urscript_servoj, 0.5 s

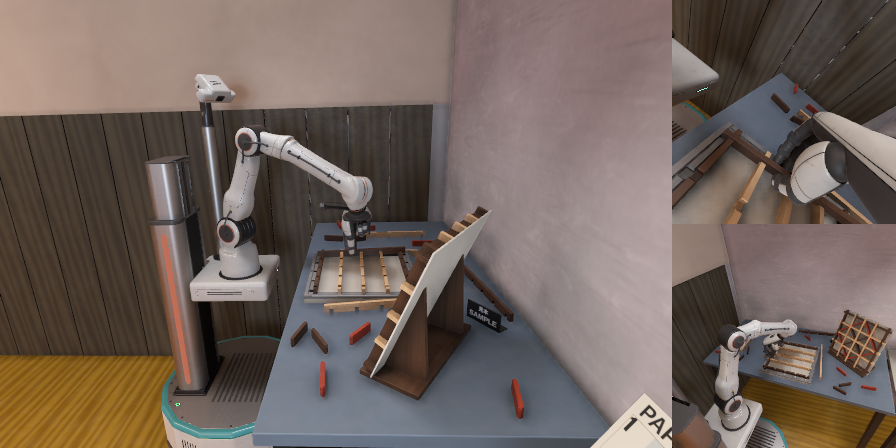R joints 22 13 104 6 98 -156, 503 -49 49, 2 3 -100, -4 100 2, 12, tips 21 49 177, 34 83 178, 9 82 178, -14 60 80, -32 60 73. Torso joints 350. Base. Camera 504 -1375 554, -4 96 -29, 100 3 -3
servoj([0.3861, 0.2219, 1.8200, 0.0961, 1.7124, -2.7206])
rq_move(233)
set_thumb([0.021, 0.049, 0.177])
set_index([0.034, 0.083, 0.178])
set_middle([0.009, 0.082, 0.178])
set_ring([-0.014, 0.060, 0.080])
set_little([-0.032, 0.060, 0.073])
set_torso([0.350])
set_base([0.000, 0.000, 0.0000])

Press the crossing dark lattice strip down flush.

servoj([0.3886, 0.2792, 1.7030, 0.0793, 1.8420, -2.7389])
rq_move(231)
set_index([0.034, 0.084, 0.178])
set_middle([0.009, 0.083, 0.178])
set_ring([-0.014, 0.058, 0.092])
set_little([-0.030, 0.056, 0.079])
set_base([0.000, 0.000, 0.0001])
